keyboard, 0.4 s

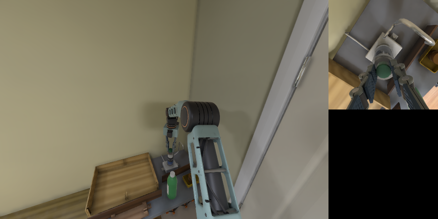R 47 557 619, 0 100 1, 95 0 -30, 28. Base. Camera 741, 0 38 92, 100 0 0

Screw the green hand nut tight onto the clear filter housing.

> w1 e31 x3
